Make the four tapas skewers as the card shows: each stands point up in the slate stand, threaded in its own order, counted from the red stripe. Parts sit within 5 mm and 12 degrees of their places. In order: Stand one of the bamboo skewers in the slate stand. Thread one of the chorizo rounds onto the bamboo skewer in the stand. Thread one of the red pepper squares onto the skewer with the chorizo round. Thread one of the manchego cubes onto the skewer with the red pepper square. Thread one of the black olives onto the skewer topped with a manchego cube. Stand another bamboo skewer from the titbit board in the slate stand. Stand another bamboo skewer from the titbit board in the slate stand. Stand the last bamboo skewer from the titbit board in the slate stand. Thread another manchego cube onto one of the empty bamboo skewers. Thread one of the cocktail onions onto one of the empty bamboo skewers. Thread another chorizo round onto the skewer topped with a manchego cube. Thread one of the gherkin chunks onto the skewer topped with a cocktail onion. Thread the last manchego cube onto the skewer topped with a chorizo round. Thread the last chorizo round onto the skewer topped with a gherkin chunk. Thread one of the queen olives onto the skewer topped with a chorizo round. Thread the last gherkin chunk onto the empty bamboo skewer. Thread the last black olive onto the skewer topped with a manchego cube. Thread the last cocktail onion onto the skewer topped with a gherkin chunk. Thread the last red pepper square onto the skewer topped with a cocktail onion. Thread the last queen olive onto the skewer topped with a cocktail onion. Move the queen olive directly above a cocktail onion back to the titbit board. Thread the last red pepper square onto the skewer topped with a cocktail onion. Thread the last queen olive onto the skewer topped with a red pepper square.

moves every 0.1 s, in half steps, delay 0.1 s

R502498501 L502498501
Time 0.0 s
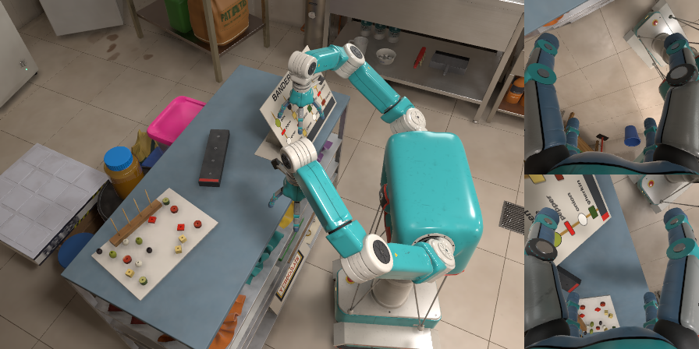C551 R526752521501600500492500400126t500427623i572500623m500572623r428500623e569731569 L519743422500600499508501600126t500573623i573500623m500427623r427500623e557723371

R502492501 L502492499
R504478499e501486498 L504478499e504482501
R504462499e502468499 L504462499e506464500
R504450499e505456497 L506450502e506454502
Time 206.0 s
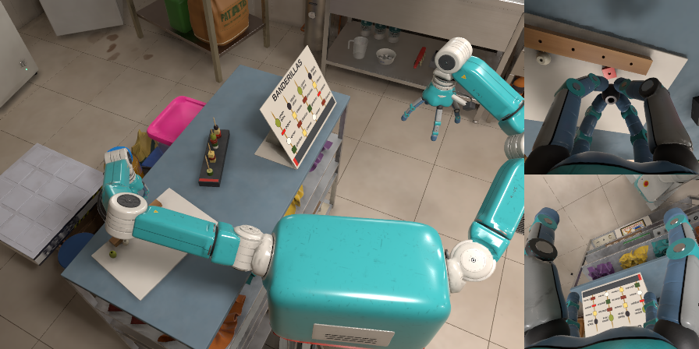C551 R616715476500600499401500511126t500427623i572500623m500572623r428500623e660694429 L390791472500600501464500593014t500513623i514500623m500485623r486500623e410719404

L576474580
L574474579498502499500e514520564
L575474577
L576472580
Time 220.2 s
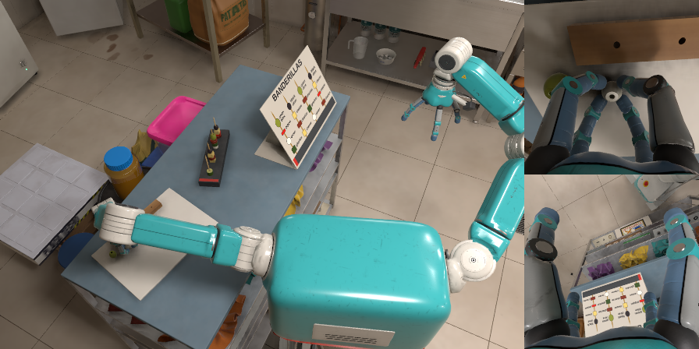C551 R616715476500600499401500511126t500427623i572500623m500572623r428500623e660694429 L374816434500600500495500600020t500517623i517500624m500484624r483500623e410715393

L500486500t500494496i490500494m500510494r509500495
L500466500t500490494i484500491m500516491r515500492
L507442506t500489494i484500491m500516491r516500492
L520422520t500490495i485500492
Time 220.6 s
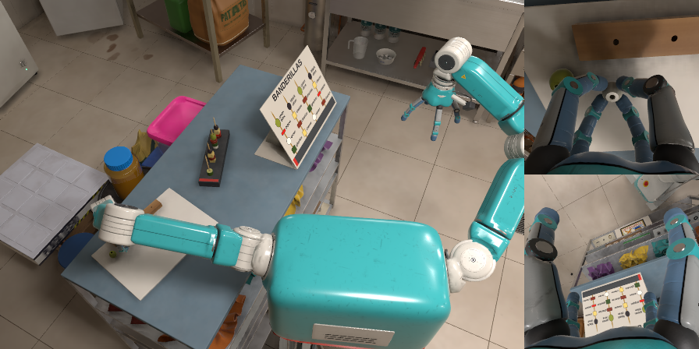C551 R616715476500600499401500511126t500427623i572500623m500572623r428500623e660694429 L375808435500600500495500600017t500516622i515500622m500485623r485500622e411712391

L535424540
L553444559m500515492
L564460572
L569466578
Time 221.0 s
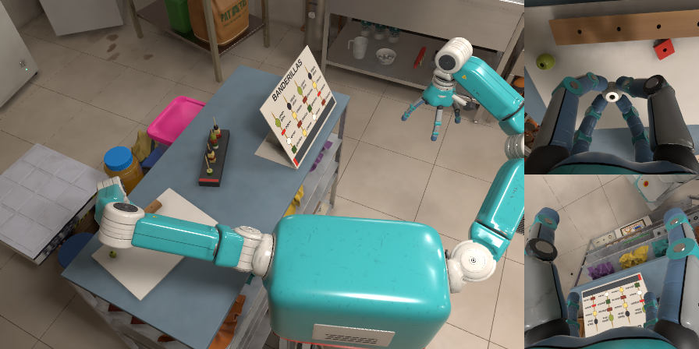C551 R616715476500600499401500511126t500427623i572500623m500572623r428500623e660694429 L385797447500600500495500600017t500516622i515500622m500485622r485500622e412709390

L571468578
L571470578501500498500
L569470578
L569470578
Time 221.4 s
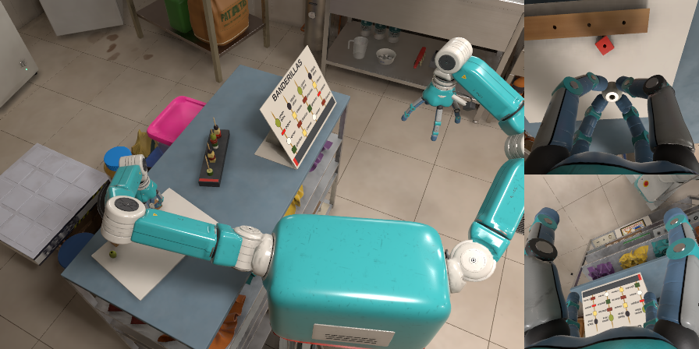C551 R616715476500600499401500511126t500427623i572500623m500572623r428500623e660694429 L400791464500600500495500600017t500516622i515500622m500485622r485500622e411714397

L569470578
L569468578
L569468578500502500500e507530568
L569470576e514526574
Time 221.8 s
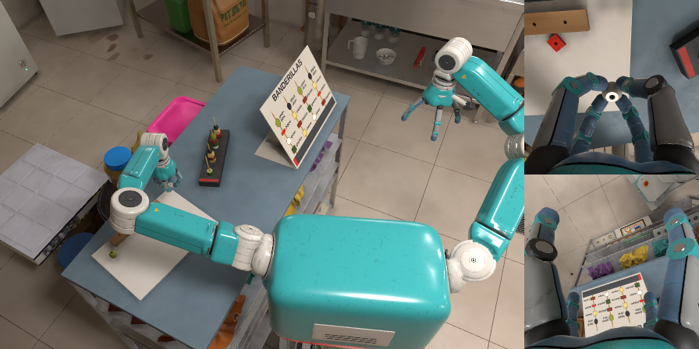C551 R616714476500600499401500511126t500427623i572500623m500572623r428500623e660694429 L417785483500600500496500600017t500516622i515500622m500485622r485500622e411721410

L569468576e521524578
L569470576
L566470573
L559472567
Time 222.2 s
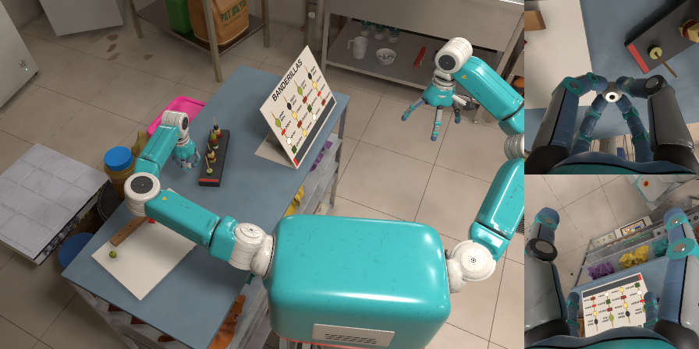C551 R616715476500600499401500511126t500427623i572500623m500572623r428500623e660694429 L431779500500600500496500600017t500516622i515500622m500485622r485500622e417726427

L549476556
L538480543
L528486528
L518490517
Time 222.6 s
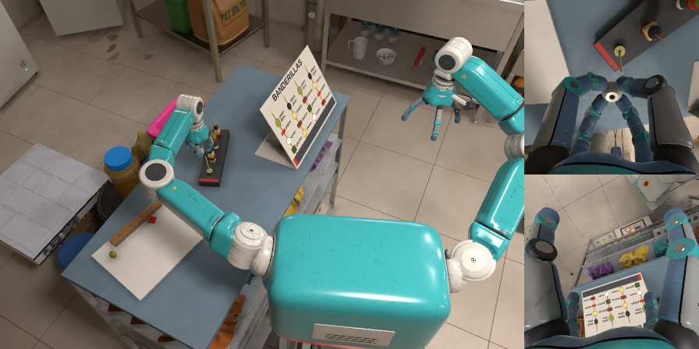C551 R616715476500600499401500511126t500427623i572500623m500572623r428500623e660694429 L439776509500600500496500600017t500516622i515500622m500485622r485500622e424728438

L508492508
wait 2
L501496498
hold
L498502499
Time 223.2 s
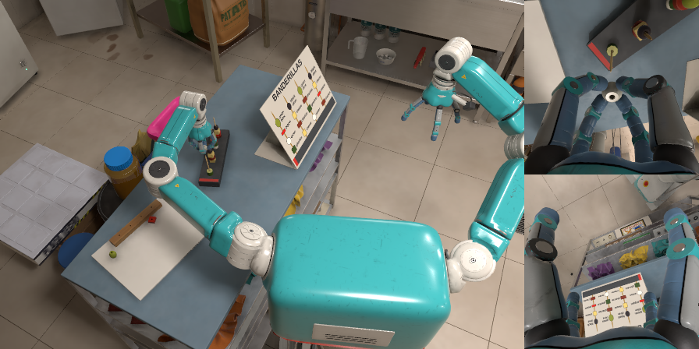C551 R616715476500600499401500511126t500427623i572500623m500572623r428500623e660694429 L439776510500600500495500600017t500516622i515500622m500485622r485500622e425728439

L496512501
L494522500
L494526498
L499524498
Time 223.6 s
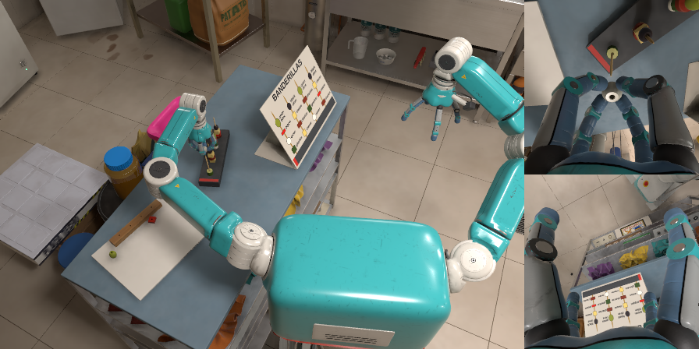C551 R616715476500600499401500511126t500427623i572500623m500572623r428500623e660694429 L439780510500600500496500600017t500516622i515500622m500485622r485500622e424730439

L501520498
L501520498
L500522500
L500528500
